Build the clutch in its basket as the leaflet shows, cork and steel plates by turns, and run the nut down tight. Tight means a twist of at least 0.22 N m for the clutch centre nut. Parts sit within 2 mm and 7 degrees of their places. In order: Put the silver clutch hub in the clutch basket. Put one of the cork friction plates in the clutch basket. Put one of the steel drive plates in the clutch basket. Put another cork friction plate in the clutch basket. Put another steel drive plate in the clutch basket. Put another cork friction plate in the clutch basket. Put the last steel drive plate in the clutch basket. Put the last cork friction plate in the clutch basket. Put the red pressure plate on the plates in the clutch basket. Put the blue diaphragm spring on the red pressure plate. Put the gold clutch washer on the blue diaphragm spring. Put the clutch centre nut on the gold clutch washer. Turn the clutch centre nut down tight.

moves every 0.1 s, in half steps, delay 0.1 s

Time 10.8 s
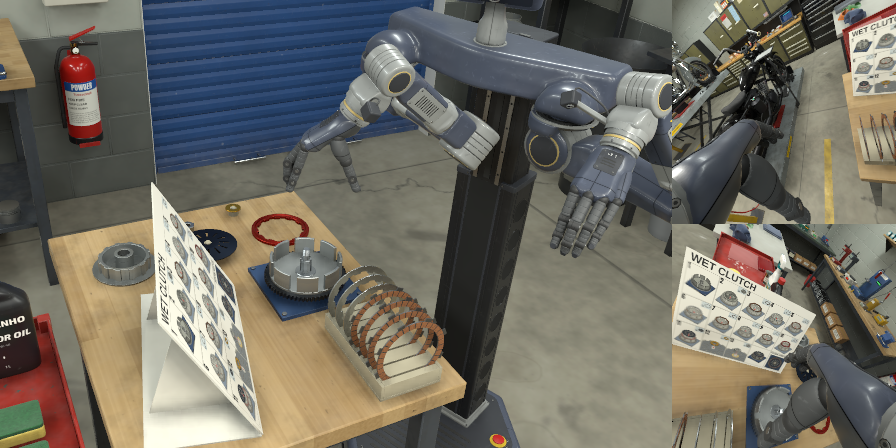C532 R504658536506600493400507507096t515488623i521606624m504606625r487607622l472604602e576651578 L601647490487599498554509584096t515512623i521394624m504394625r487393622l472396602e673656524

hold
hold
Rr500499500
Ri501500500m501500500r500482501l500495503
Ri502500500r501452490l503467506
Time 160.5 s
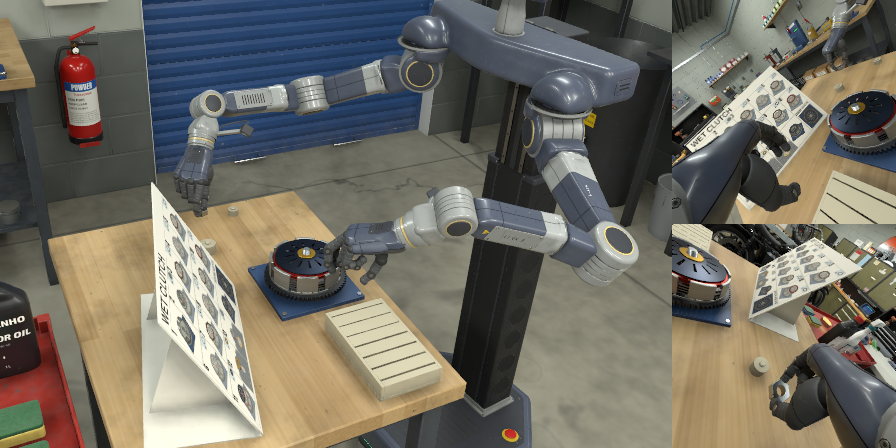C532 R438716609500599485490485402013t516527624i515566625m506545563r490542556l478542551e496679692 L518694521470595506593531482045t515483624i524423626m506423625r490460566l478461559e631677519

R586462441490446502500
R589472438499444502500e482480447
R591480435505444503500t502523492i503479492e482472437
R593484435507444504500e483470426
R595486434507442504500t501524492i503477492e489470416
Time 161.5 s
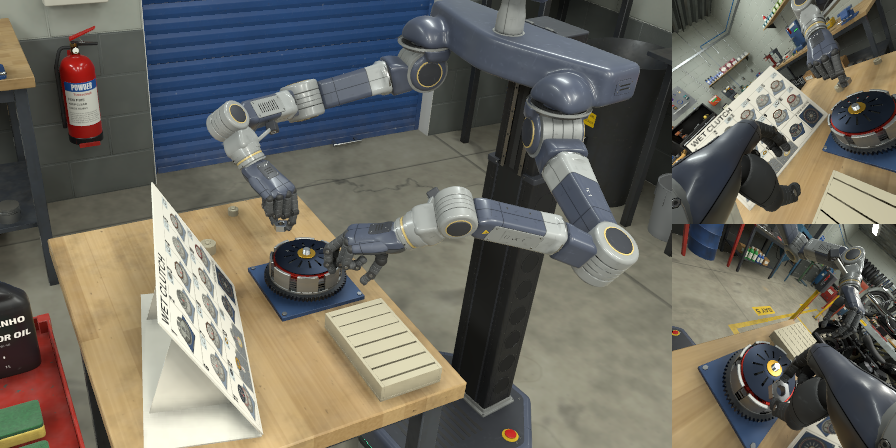C532 R486703575509599493581489442013t516527624i516566625m507545562r490543556l478542551e492668658 L518694521470595506593531482045t515483624i524423626m506423625r490460566l478461559e631676519

R548518471507472513500
R532518481505482511500t501522493i503477492
R520512491502490508500
R510504498t501521493i503478492
R503500503500498500500i504479493
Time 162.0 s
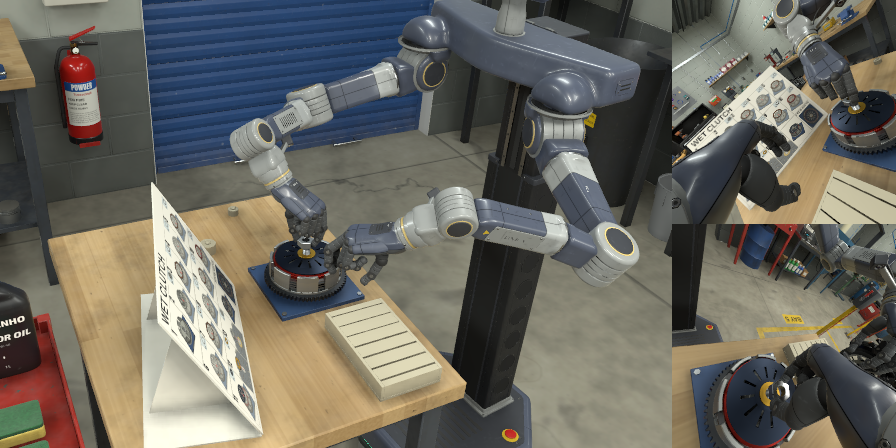C532 R498707567500600500593500463013t516527624i515566625m507545562r490543556l478542551e497665644 L519694521470595506593531482045t515483624i524423626m506423625r490460566l478461559e631676519

R501498504t501520494
Rt501521494
Rt502522493i503478492
R501504504
R501510506
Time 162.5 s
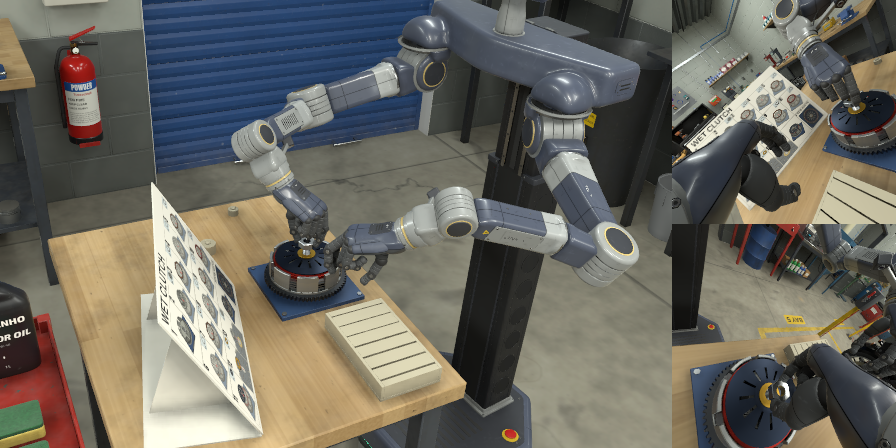C532 R498707567500600500593500464013t515527624i516566625m507545562r490543556l478542551e497665644 L519694521470595506593531482045t515483624i524423626m506423625r490460566l478461559e631676519

R500510506
R499508504t503523492i503477491
R501508504
R503508503
Rt502524492
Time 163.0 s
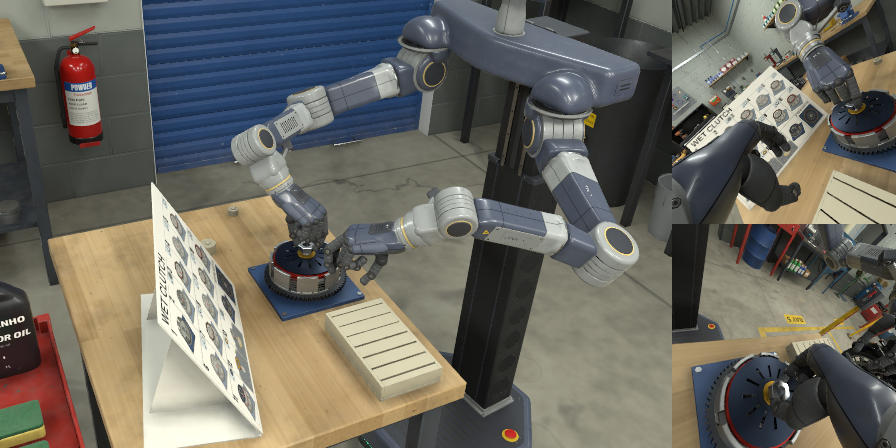C532 R498710567500600500593500464013t516527624i516566625m507545562r490543556l478542551e497667644 L519694521470595506593531482045t515483624i524423626m506423625r490460566l478461559e631676519

Rt502525491i503476491
Rt502526491
hold
R500500502500508500500
R500502502500544500500t503524492e485516545
R499502502500582502500i504477492
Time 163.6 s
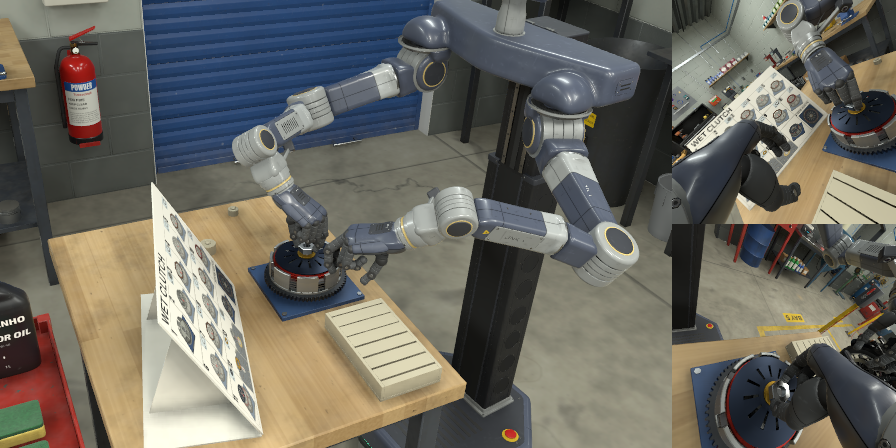C532 R498711567500600500591500458013t515527624i515565625m507545562r490543556l478542551e497667645 L519694521470595506593531482045t515483624i524423626m506423625r490460566l478461559e631676519

R499502504500602500500e481534596
R499502504498606500500
R501502504498602500500
R501502504500596500500e508536539
R503502503500596500500t503523492i503478492e527566508
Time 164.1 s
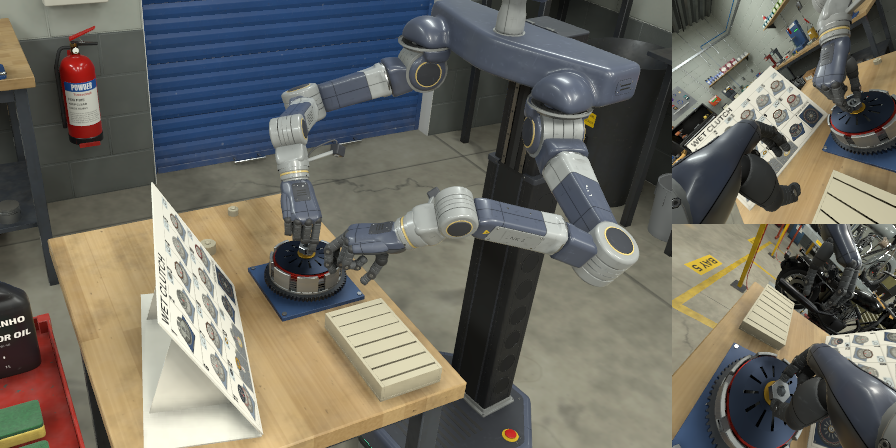C532 R498711567500600501522501403013t515527624i516566625m507545562r490543556l478542551e493674666 L519694521470595506593531482045t515483624i524423626m506423625r490460566l478461559e631676519

R501502504500600500500e530560486
R501500504498572500500
R501500504498532500500
hold
hold
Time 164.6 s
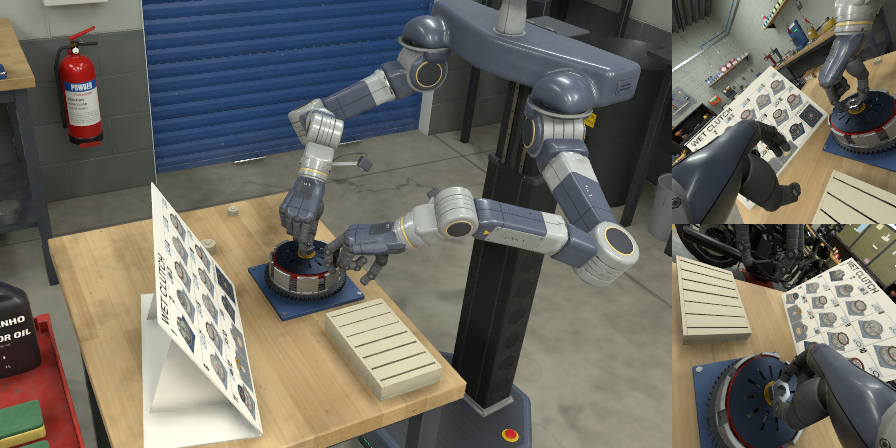C532 R498711567500600499464499407013t514527624i517566625m507545562r490543556l478542551e497685666 L519694521470595506593531482045t515483624i524423626m506423625r490460566l478461559e631676519

Rt505520494i502479493
Rt502509498i501490498
Rt499500500i500501500
Rt499498500i501502500
Rt499497500i500503500
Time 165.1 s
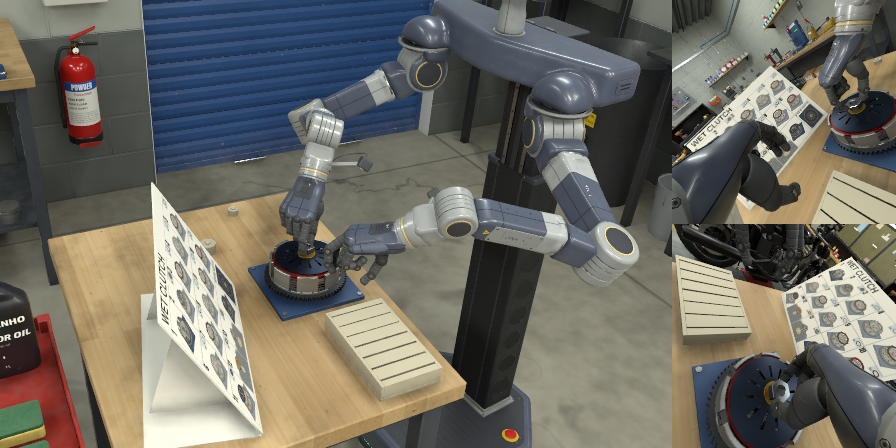C532 R498710567500600500464500407015t514526624i516568625m507545562r490543556l478542551e497684666 L519694521470595506593531482045t515483624i524423626m506423625r490460566l478461559e631676519

R500500502t500496500i501503500
Rt500493500i499506500m500499504r500499502l500499501
Rt501494500i499505500m500499506r500498506l501498505
Rr500499504l500499503
Ri499501500m500500506r501497504l501498505
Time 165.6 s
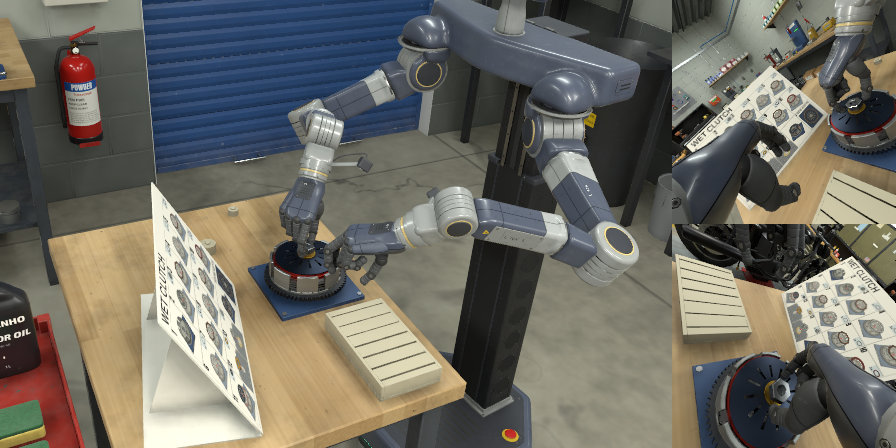C532 R498711567500600500464500407025t514519624i516575625m507544567r490541559l478540554e497685666 L518694521470595506593531482045t515483624i524423626m506423625r490460566l478461559e631676519

Rm500500506r500498504l501499504
R503498512l501499504
R507498521r500500502
R501498527m500500501r500500502
R488500526l500500501
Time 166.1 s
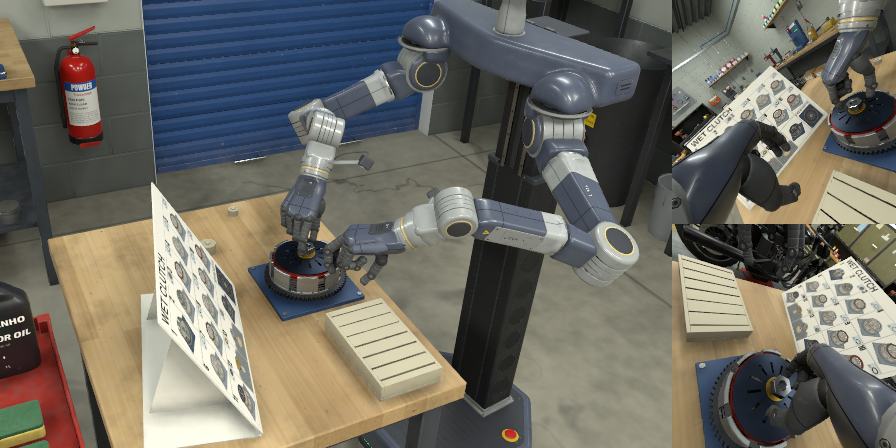C532 R499711569500600499464499407027t515518624i515577626m506544573r490540564l479539559e497685667 L519694521470595506593531482045t515483624i524423626m506423625r490460566l478461559e631676519

R485500529r500501501
R491500531i500493500r500501501
R504500532i500491500
R518500529502500500500i501490499
R527500518i502490499
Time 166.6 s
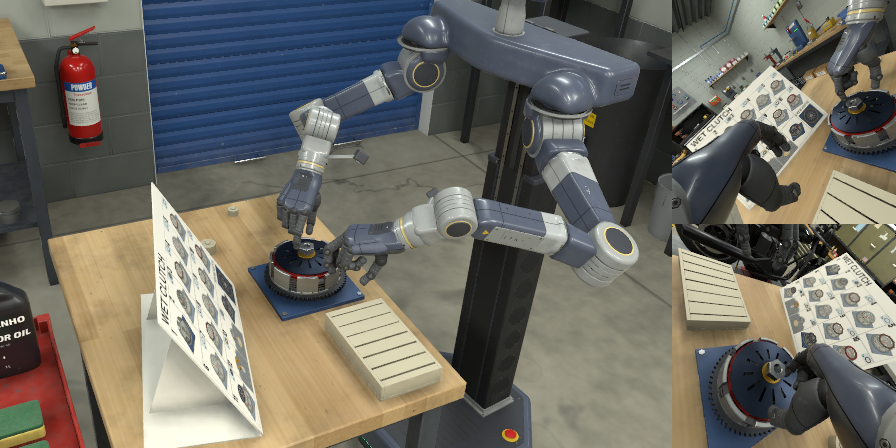C532 R497711576500600499463499407029t515518624i513580626m507544574r490540566l479539560e498687674 L518694521470595506593531482045t515483624i524423626m506423625r490460566l478461559e631676519

R534500506i502491499
R540500494i502494500
R537502482i502500500e497494480
R525502475i501504501
R509502471i500507501
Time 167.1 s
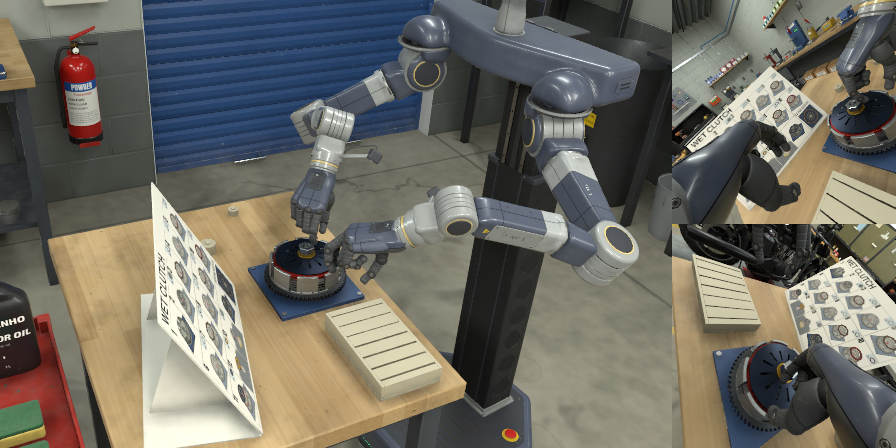C532 R504711576500600500464500407022t515518624i516566624m507544574r490540566l479539560e499688673 L519694521470595506593531482045t515483624i524423626m506423625r490460566l478461559e631676519

R495500474i499508501
R485500481i499509501
R473500490i499510501
R467500498i498509501
R461500510i498507500
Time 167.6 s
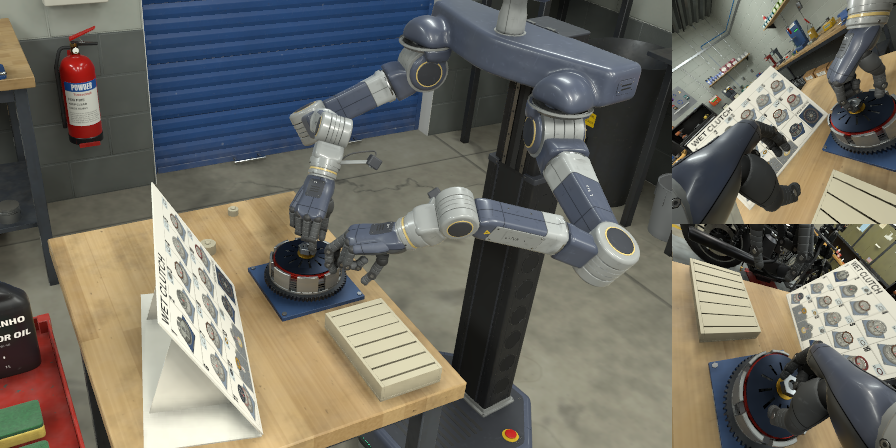C532 R503711570501600500465500406025t515518624i517573625m507544574r490540566l479539560e498686667 L519694521470595506593531482045t515483624i524423626m506423625r490460566l478461559e631676519

R466500521
R478498528i498498500
R494498533i498495500
R507498529i499495500
R517500525i500494500
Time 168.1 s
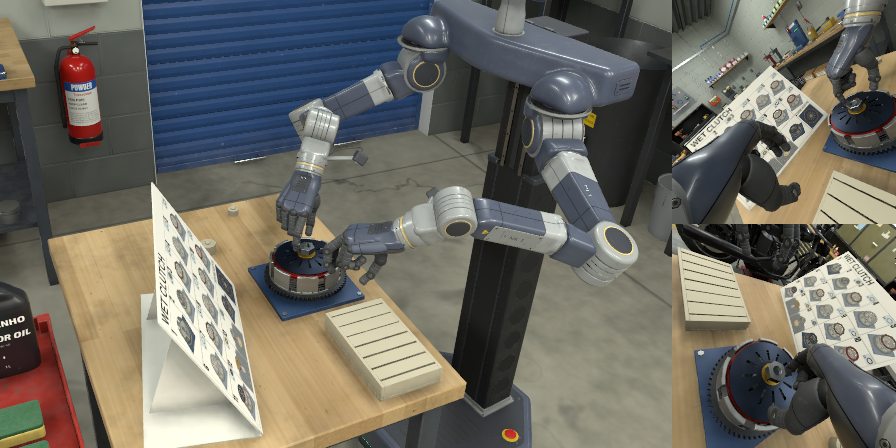C532 R496711575500600500464500407030t515518624i513582626m507544574r490540566l479539560e498687672 L518694521470595506593531482045t515483624i524423626m506423625r490460566l478461559e631676519

R527500516i502492500e501502510
R534500506i502491500
R542500493i502491499
R545500480i502495499
R530500472i501502500
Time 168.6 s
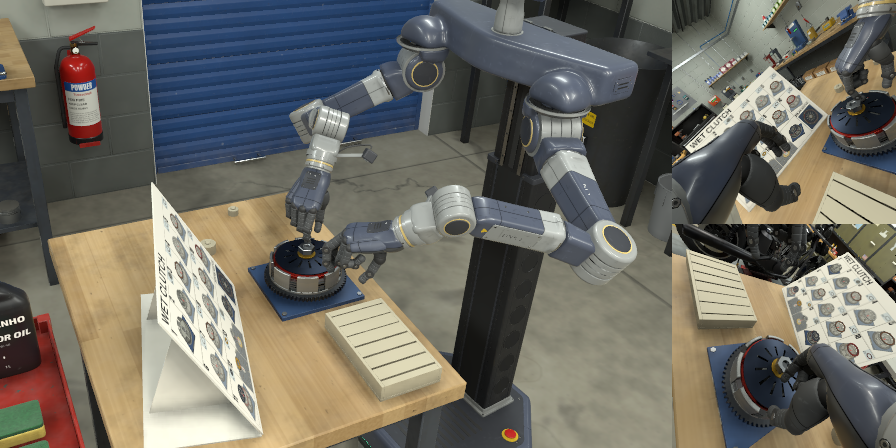C532 R502711578500600500463500407023t515518624i515568624m507544574r490540566l479539560e499688674 L518694522470595506593530482045t515483624i524423626m506423625r490460566l478461559e631676519

R512502468i501506501
R495502472i500508502
R482502480i499510502
R472500489i499509501
R467498498i498507500
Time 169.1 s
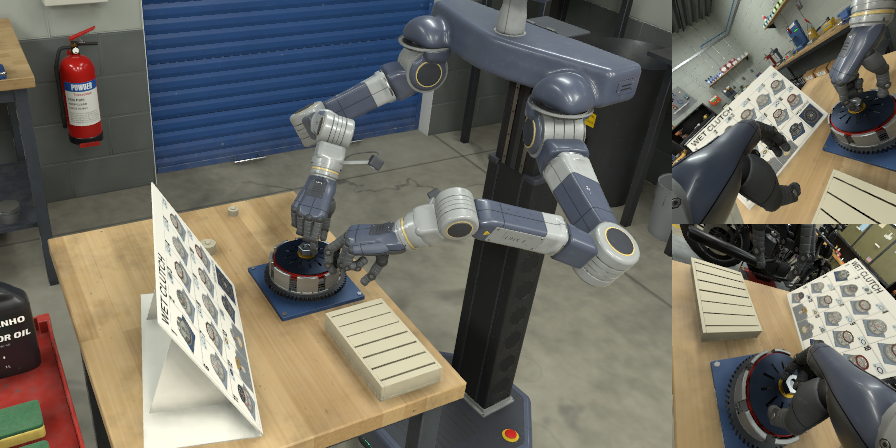C532 R504711570501600500465501406025t515518624i517572626m507544574r490540566l479539560e498687668 L519694521470595506593531482045t515483624i524423626m506423625r490460566l478461559e631676519

R464498511
R468500521
R478500528i498497500e496498524 L499498504
R491498531i499494500
R504498530i500492500
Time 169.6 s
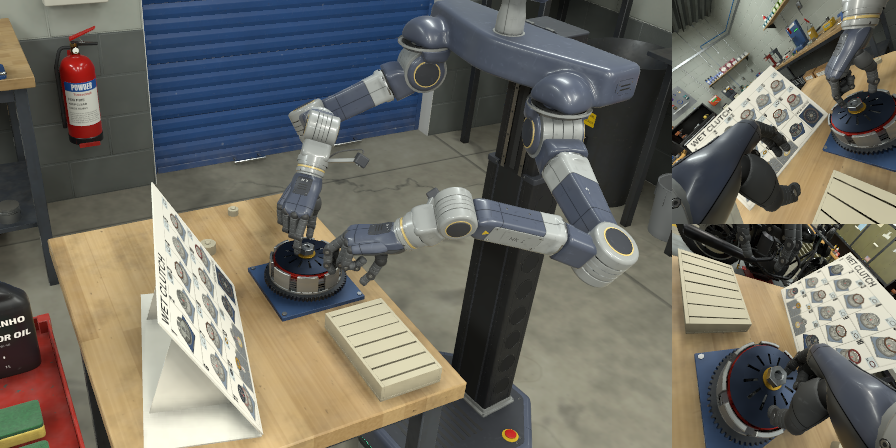C532 R497711572500600500464500407030t515518624i514583626m507544574r490540566l479539560e498686671 L518694521470595506593531482045t515483624i524423626m506423625r490460566l478461559e631676519

R517500525i501491500
R527500516i502492500
R534500506i502493499
R540500494i502493499
R541502481
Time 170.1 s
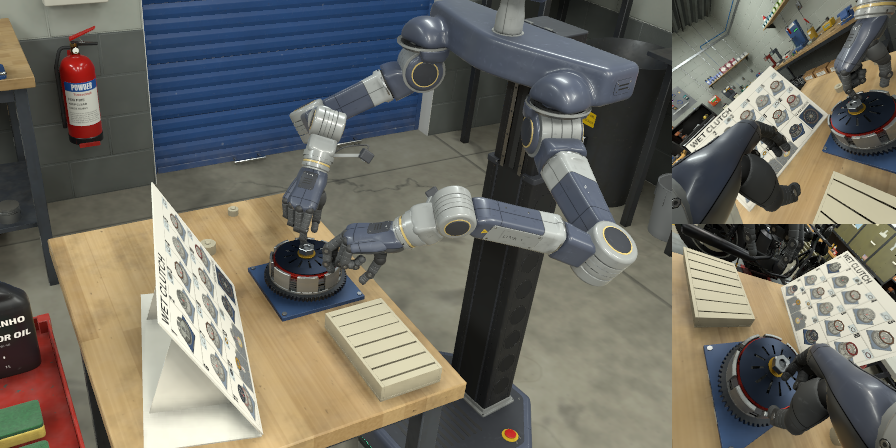C532 R500711578500600500463500407024t515518624i514570625m507544574r490540566l479539560e499688675 L518694522470595506593530482045t515483624i524423626m506423625r490460566l478461559e631676519

R526502473i501504501
R511502470i501507501
R495502472i500509502
R484502477i499510502
R472500489i498511501
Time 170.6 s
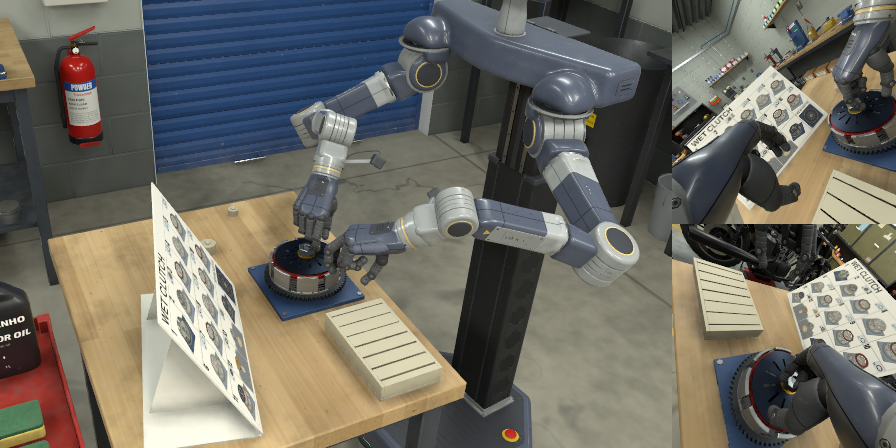C532 R505711571500600500464500407023t515518624i517569625m507544574r490540566l479539560e499688669 L519694521470595506593531482045t515483624i524423626m506423625r490460566l478461559e631677519

R467500498i498509500
R470500504i498507500
Ri498501500
R493498506i498498500
Ri499495500
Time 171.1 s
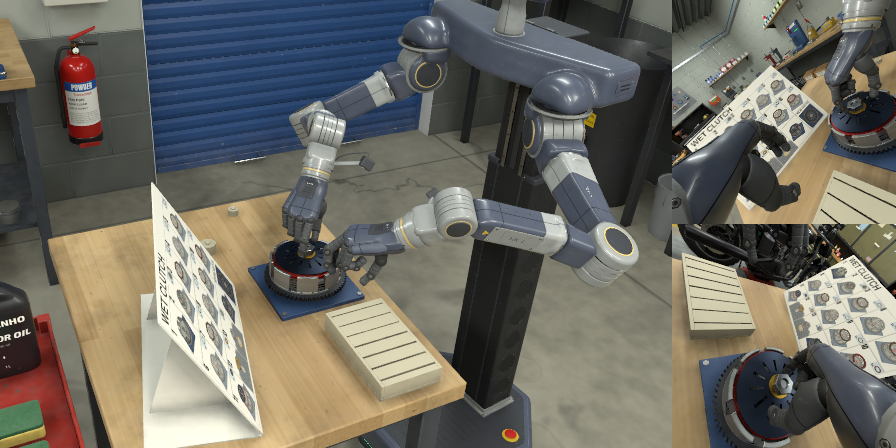C532 R499712570501600500464500407030t515518624i515583626m507544574r490540566l479539560e498687668 L518694521470595506593531482045t515483624i524423626m506423625r490460566l478461559e631676519

Ri499494500
Ri500493500
Ri501492499
Ri501491499
R493500512i502491499e496494509
R485500522i502490499
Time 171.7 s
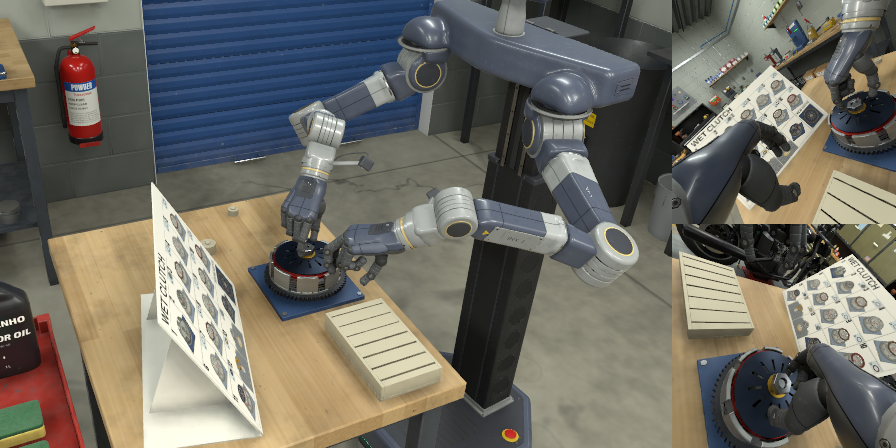C532 R499712570500600500464500407029t515518624i514580625m507544574r490540566l479539560e498687668 L518694521470595506593531482045t515483624i524423626m506423625r490460566l478461559e631677519

R487498530i502490499
R498498532i501490499
R511500528i501489499
R522500523
R532500512i502493500
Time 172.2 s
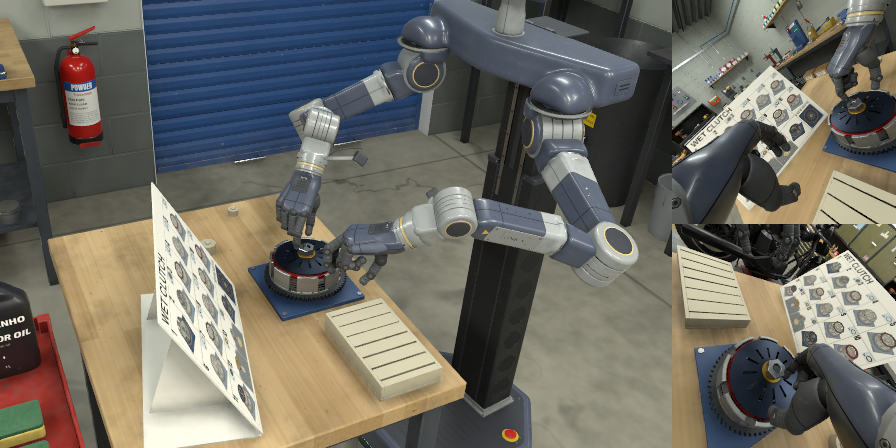C532 R496712576500600500463500407026t515518624i514575625m507544574r490540566l479539560e498687674 L518694521470595506593531482045t515483624i524423626m506423625r490460566l478461559e631676519

R536500503
R537500491i502500500
R530502480i501504501
R518502475i500507501
R506500474i499508501
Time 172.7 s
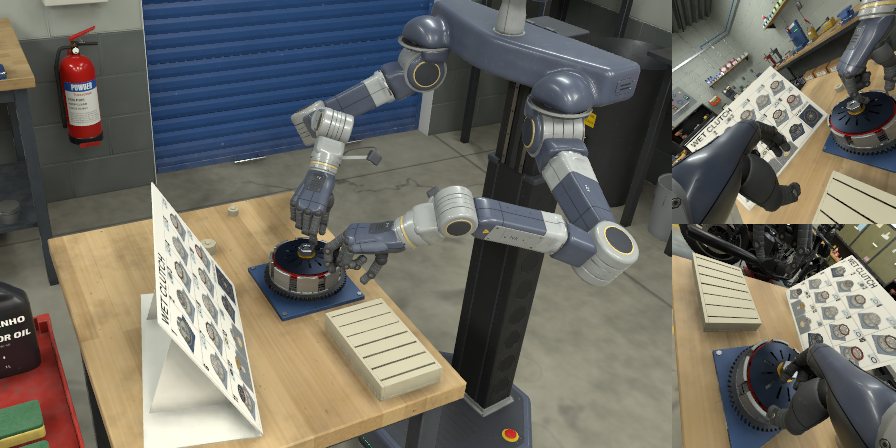C532 R504712576500600500464500407022t515518624i517567624m507544574r490540566l479539560e499689672 L519694521470595506593531482045t515483624i524423626m506423625r490460566l478461559e631676519

R492500477i499510501
R481500482i498511501
R469500491i498511501
R463500501i498509501e493490506
R462500514i497505500
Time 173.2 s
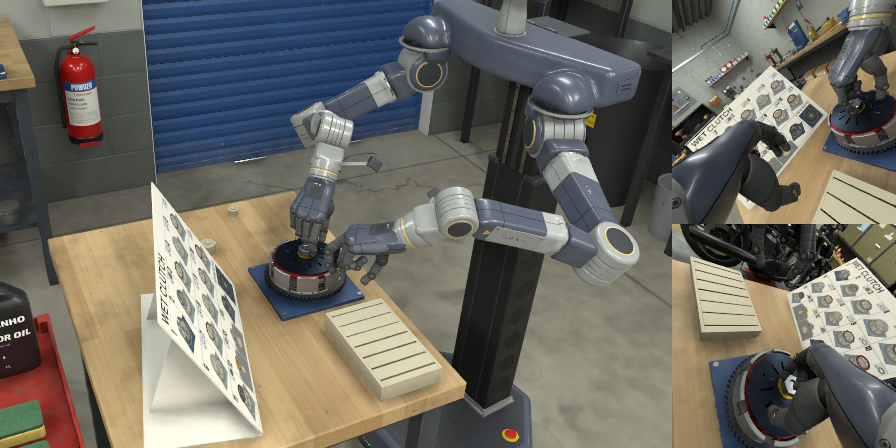C532 R503712570501600500465501406026t515518624i517575626m507544574r490540566l479539560e499687667 L519694521470595506593531482045t515483624i524423626m506423625r490460566l478461559e631676519

R471498524
R485498531i498496500
R499498529i500495500
R509500527i501494500
R518500522i502491499
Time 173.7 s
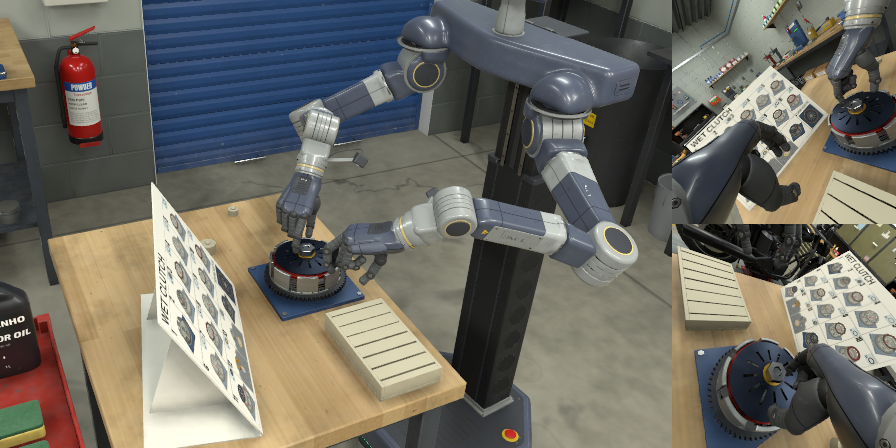C532 R496712575500600500464500407030t515518624i513583626m507544574r490540566l479539560e498687673 L518694521470595506593531482045t515483624i524423626m506423625r490460566l478461559e631676519

R530500513i503490499
R538500505i503490499
R543498491i503492500
R540500477
R523502469i501504501
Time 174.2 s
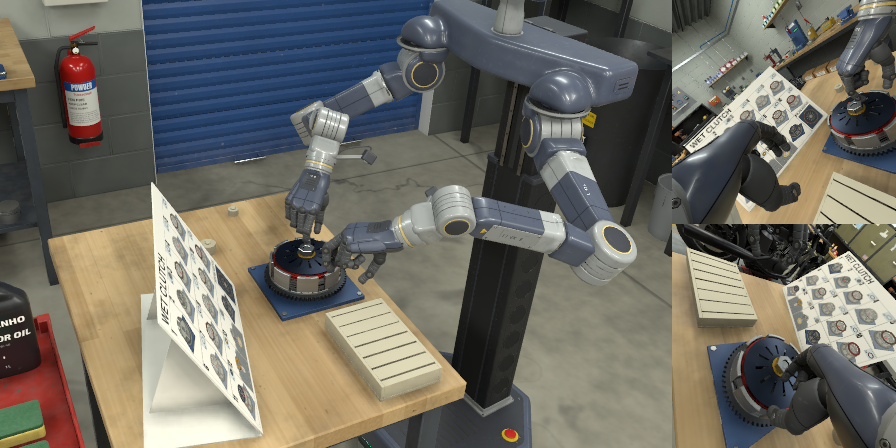C532 R502712578500600500463500407023t515518624i515568624m507544574r490540566l479539560e499689674 L518694522470595506593530482045t515483624i524423626m506423625r490460566l478461559e631676519

R509502471i500507501e495488474
R508500475i500507501e496488476
R512500482i499507501e498492478
R497498482
R476498479i499501500
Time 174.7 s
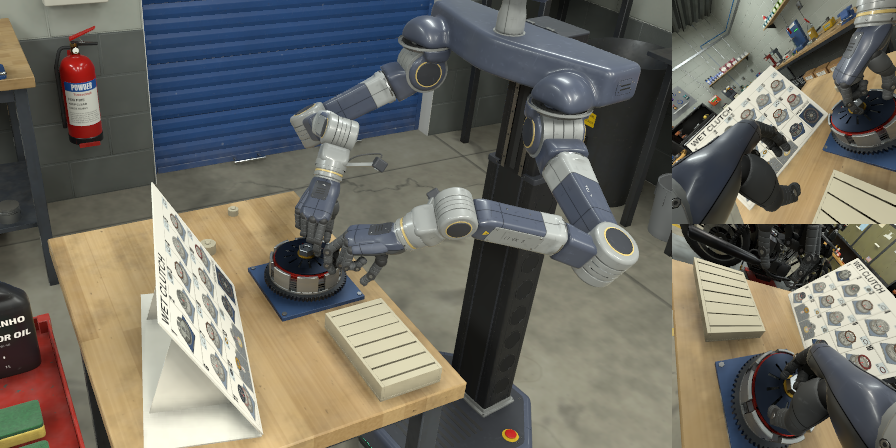C532 R506712570500600500464501407026t515518624i516574626m507544574r490540566l479539560e499687667 L518694521470595506593531482045t515483624i524423626m506423625r490460566l478461559e631676519

R462498487
R460500498
R474500503
R491498504
hold
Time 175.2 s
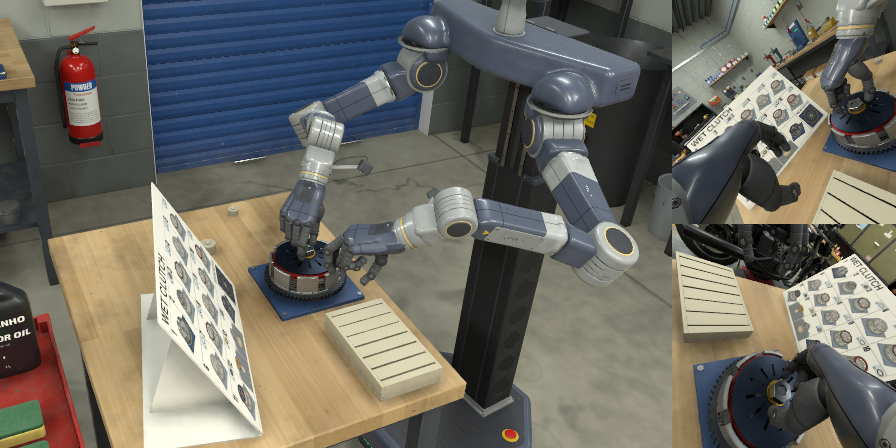C532 R498712567501600500464501407026t515518624i515576626m507544574r490540566l479539560e498686666 L518694521470595506593531482045t515483624i524423626m506423625r490460566l478461559e631676519

hold
R502500501500466500500
R500500502500430500500
R499498502498418500500
R499498502498416500500
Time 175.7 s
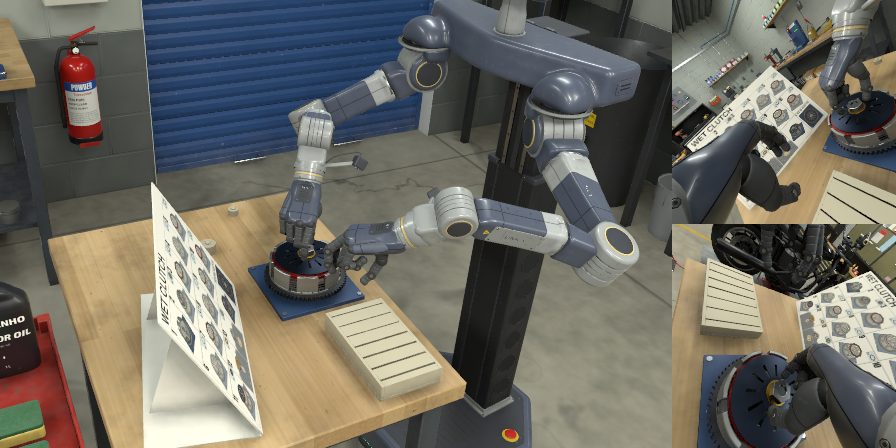C532 R498712567500600501488501401026t515518624i515576626m507544574r490540566l479539560e497685667 L519694521470595506593531482045t515483624i524423626m506423625r490460566l478461559e631676519

R500498502500416500500
R502498501500422500500t500502501i500498500e494472460
R502496501498446499500t500505500i500494499r500500499l500500499
R501496504498472499500t500502501i500498500r500499500l501500500
R501498504500490500500t500506499i500494499r500500499l500500499
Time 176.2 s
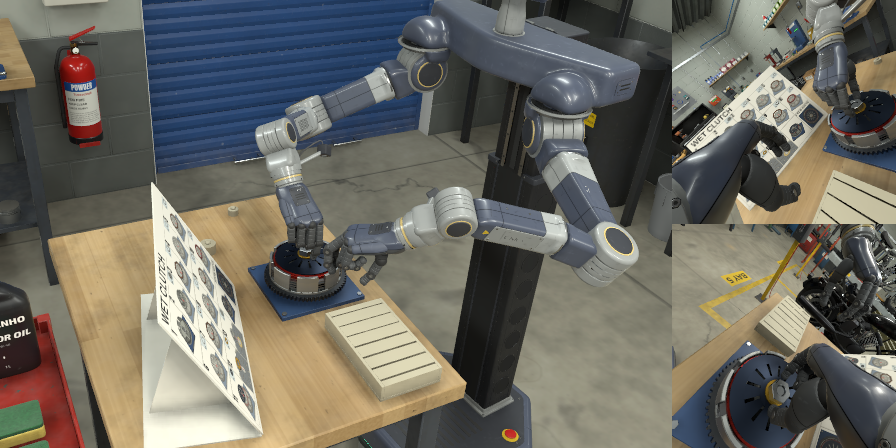C532 R498712567500600500554500416024t515520624i515574625m507544574r490540566l479539560e496679660 L518694521470595506593531482045t515483624i524423626m506423625r490460566l478461559e631676519

Rt500499500i500501500r500500501l500500501
hold
Rt500502500i500498500
Rt500504500
hold
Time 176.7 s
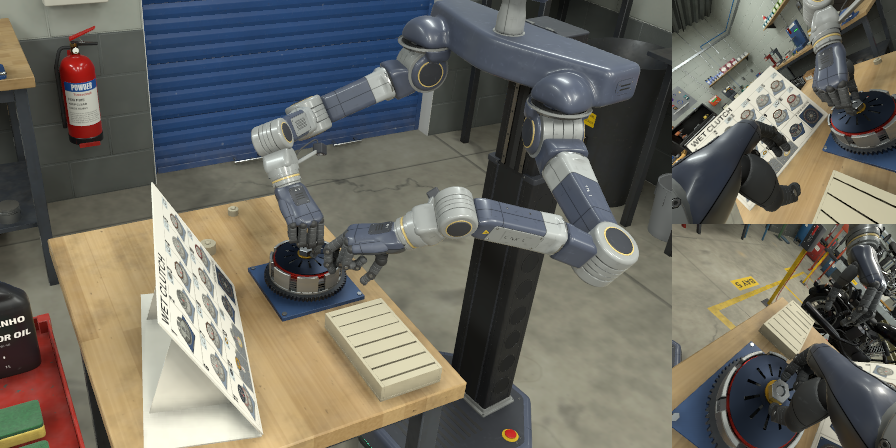C532 R498712567500600500558500419019t515523624i515571625m507544574r490540566l478539560e496679659 L518694521470595506593531482045t515483624i524423626m506423625r490460566l478461559e631676519

Rt500504500i500497500l501500499
Rt500501500i500497500
Rt500499500i500499500
Rt501513497i501488497m500500499r500500498l500500499
Rt503528491i504475491m500500497r500500497l500500497
R501500504500504500500t504538484i506465484
R501500504500534500500t504535485i505467485m500500497r500500497
R503500503500568500500m500500497r500500497l501501498
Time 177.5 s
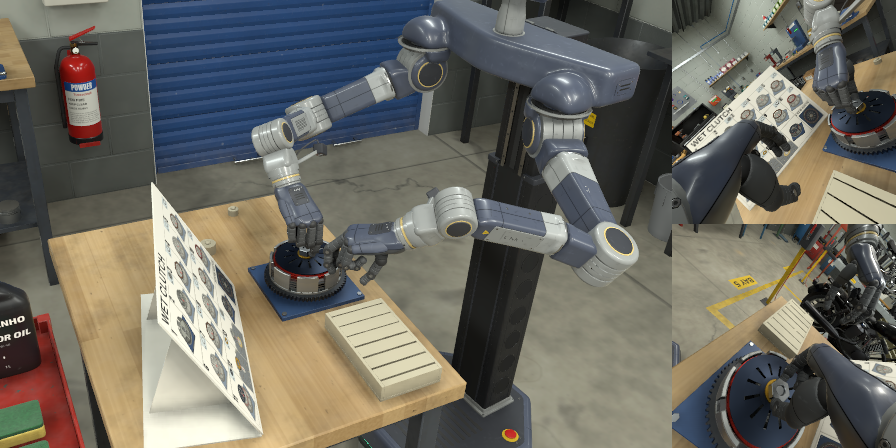C532 R498712567500600500554500416012t515528624i516566625m507544571r490540564l479539557e496679659 L518694521470595506593531482045t515483624i524423626m506423625r490460566l478461559e631676519

R503498503500584502500t504533487i505468487m500500497l501501498
R502498501500586500500t505530488i504471488m500500497r500500497l501501498e501510529
R500500502500586500500t505527490i503473490m500500497r500500497l500500498
R500500502500586500500t504524492i504477492m500500497l500500498
R500500502500586500500t503521493i504479493m500500497r500501497l500500498
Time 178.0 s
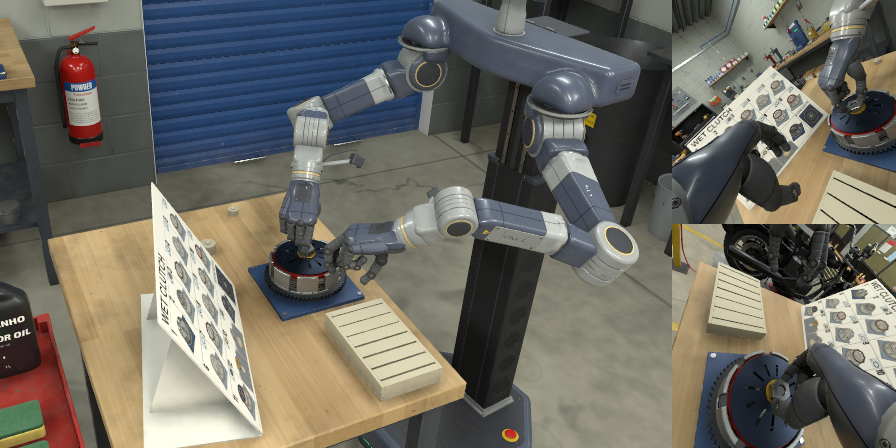C532 R498712567500600501480501402012t514528624i515567625m507544566r490540559l479540554e497683667 L518694521470595506593531482045t515483624i524423626m506423625r490460566l478461559e631676519

R500500502500586500500t503519494i503481494m500500497l500501498
R500500502500586500500t503518495i503482495m500501498e509496446
R500500502500586502500i502483495r499501499
R500498502500586502500t503518495l500501499
R500498502500580500500t503519494i503482494r499501499
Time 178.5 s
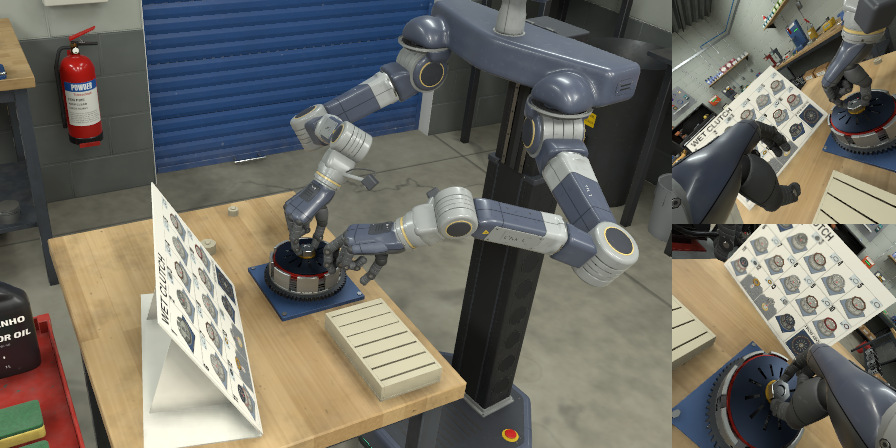C532 R498712567500600500416500446013t515527624i515567625m507545563r490541557l479541552e499684656 L518694521470595506593531482045t515483624i524423626m506423625r490460566l478461559e631676519

R500498502500552500500t503520494i503481494r500502499
Re503490481
Rt504522493i503480493
Ri503479493
hold
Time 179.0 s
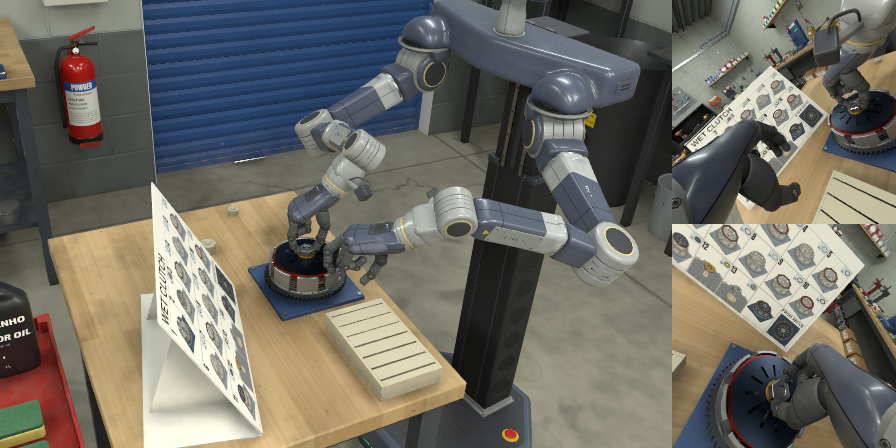C532 R498712567500600500403500474013t514527624i515566625m507545563r490543556l478542551e503683647 L518694521470595506593531482045t515483624i524423626m506423625r490460566l478461559e631676519

hold
hold
R499498504
hold
hold
R499498502500498500500t502517495i502485495
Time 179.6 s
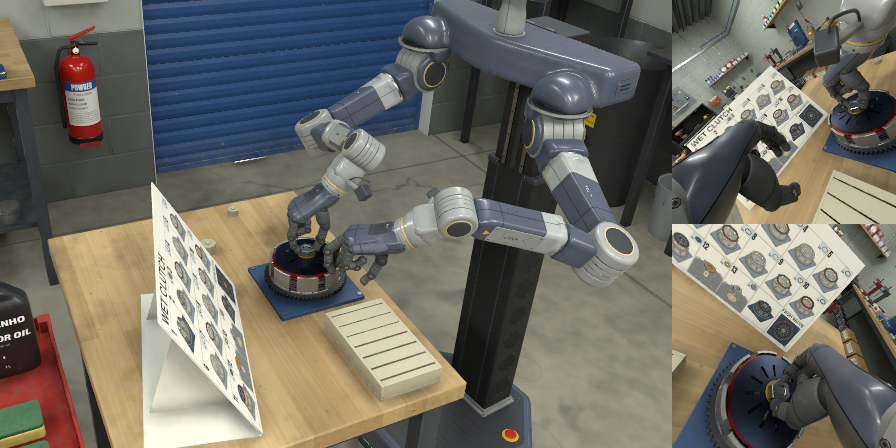C532 R498712567500600500403500474013t515527624i515566625m507545563r490543556l478542551e502683647 L518694521470595506593531482045t515483624i524423626m506423625r490460566l478461559e631676519

Rt501506499i501495499
R499498504500498500500t500499500i500501500
R501498504500492500500t500498500i500502500
R501500504500456500500t500497500i500503500
R501500504500418500500t500497500i500504500e477506570
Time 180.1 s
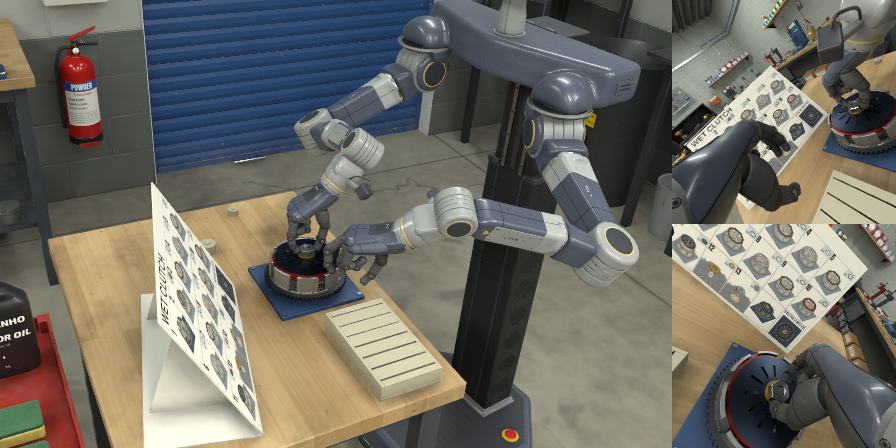C532 R498712567500600500406500467017t515524624i515568625m507545563r490543556l478542551e502683648 L518694521470595506593531482045t515483624i524423626m506423625r490460566l478461559e631676519

R499498504500398500500t500493500i500507500m500499505r500498504l500498504
R501498504500392500500i500505501m500498507r500499504l500499503
R503498503498396499500t500496500m500498508r500498507l501498506e484494560
R500498502498402499500t500499500i500501500m500500506r500500504l500499503
R500498502498404499500r500500503l500500503e486476518
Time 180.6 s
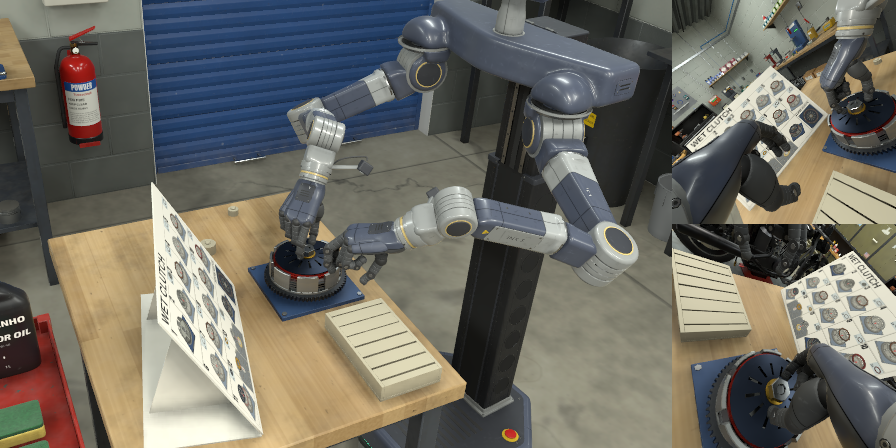C532 R498712567500600501462501408026t515518624i515575626m507543570r490541560l478540554e497684666 L518694521470595506593531482045t515483624i524423626m506423625r490460566l478461559e631677519

R500498502498404499500m499501503r500500502l500500502
R500496502498402499500r500500502
R502498501500400498500
R502498500498412499500t500502500i500499500r500499502l501499502
R502498500498444499500t501508499i501493499m500500499r500499500l501500500
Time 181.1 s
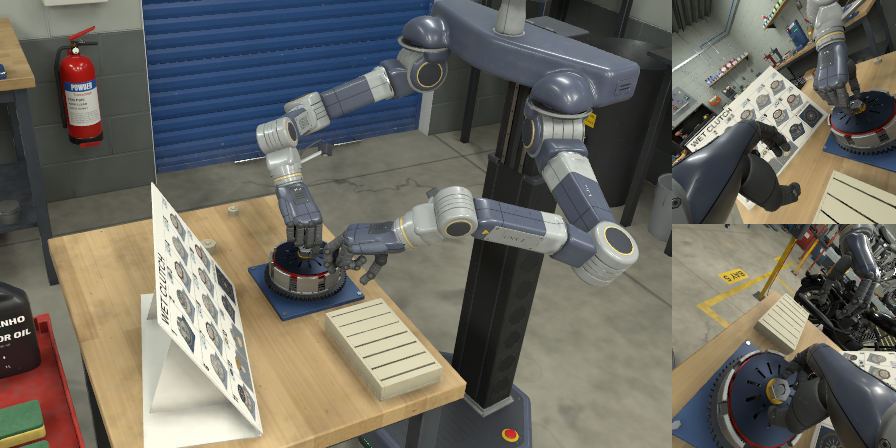C532 R498712567500600501557501418027t515518624i515575625m506544574r490541565l478539558e495678662 L518694521470595506593531482045t515483624i524423626m506423625r490460566l478461559e631676519

R502498501500474500500t500502500i500499500m501500500r500499501l500500501
Rt501508499i501492499m500500499r500500499l500500499
Rt499498501i499502501m500500501r500500501l500500501
R499498504t500501500i500500501
Rt499503500i499497500
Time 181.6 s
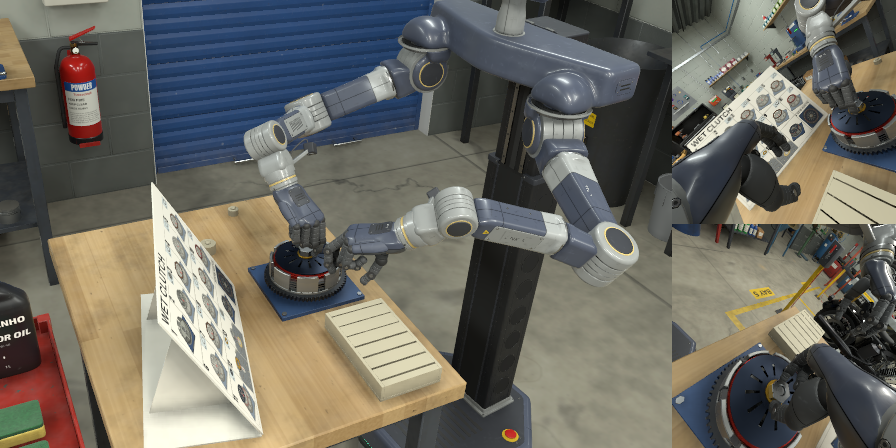C532 R498712567500600500571500429019t515523624i515571625m506543574r490540565l479539559e496676656 L518694521470595506593531482045t515483624i524423626m506423625r490460566l478461559e631676519

Rt500505500
Ri500494500
Rt500502500i500497500
Rt501517495i502483495m500500498r500500498l500500498
Rt503530488i505471488m500500497r500500497
R501500504500518500500t503530488i505471488m500500497l501500497e496502517
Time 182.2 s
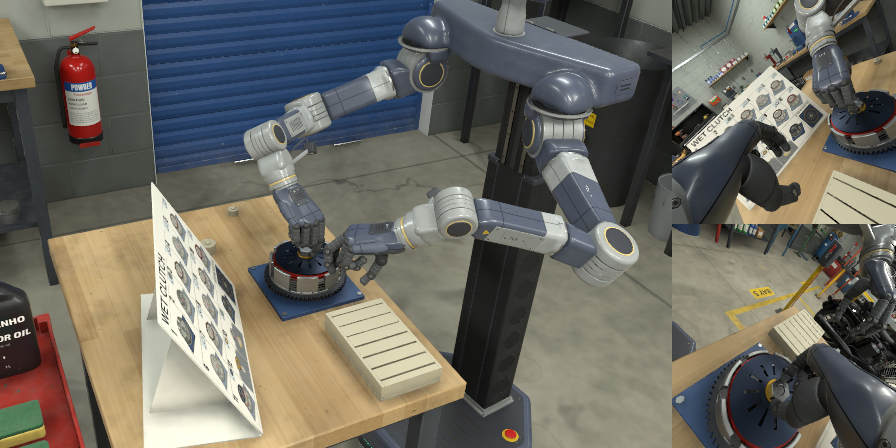C532 R498712567500600500571500429012t515528624i515567625m506543573r490540565l479539559e496676656 L518694521470595506593531482045t515483624i524423626m506423625r490460566l478461559e631676519

R501498504500542500500t503529489i504471489m500500497r500500497l501501497
R503498505500554500500t504530489i502470488m500500497r500500497
R501498504498554500500t506529489i502471488m500500497r500500497l501500498
R501500504498552500500t507527490i501473490m500500497r500500497l500500498
R500500502500550500500t507525491i501475491m500500497l500500498e498502525
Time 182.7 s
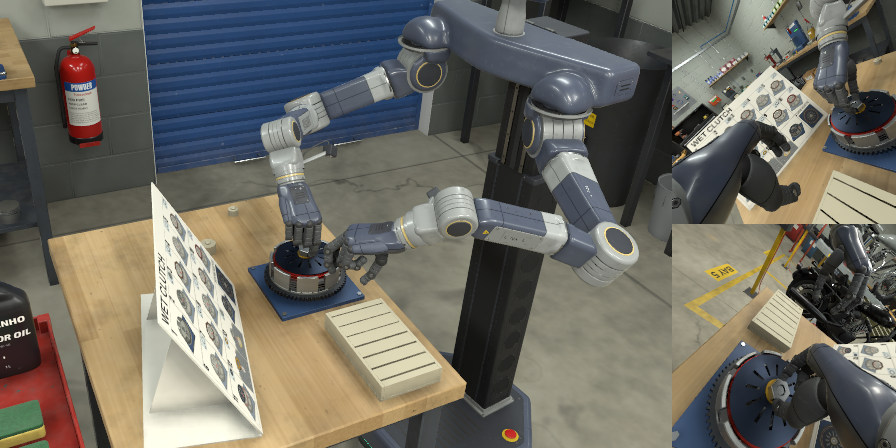C532 R498712567500600500537500407011t513529624i517567625m506543569r490540561l479540555e495679664 L518694521470595506593531482045t515483624i524423626m506423625r490460566l478461559e631677519

R500498502500546500500t506523492i503478492m500500497r500501497l500500498
R500498502500546500500t504521494i503480494m500500497l500501498
R500500502500546500500t503519494i503482494m500500497
R500498502500546500500t503518495i503483495m500501498r499501498
R500498502500532500500t503517495i503484495l500501499
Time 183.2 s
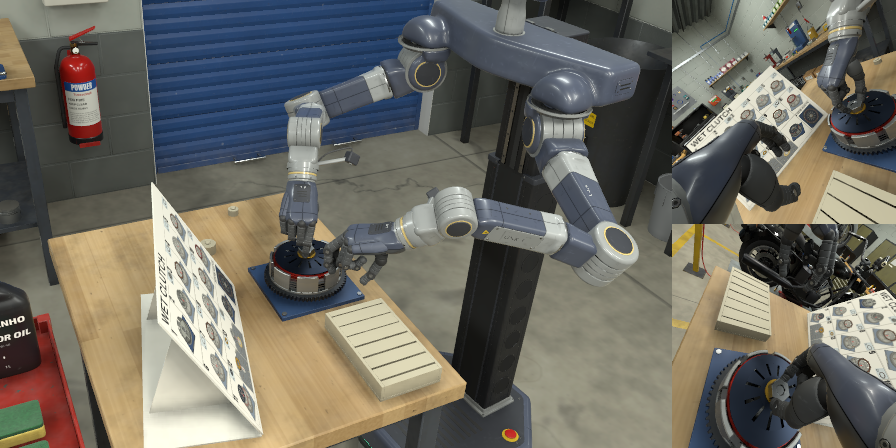C532 R498712567500600500494500400012t516528624i515567625m506544564r490541557l479541552e495680668 L518694521470595506593531482045t515483624i524423626m506423625r490460566l478461559e631676519

Ri502483495m500501499r500501499
Rt503519494i502482494r500502499
Rt503521493i502481494
R500498502498502500500
R500498502500524500500t503522493i503480494
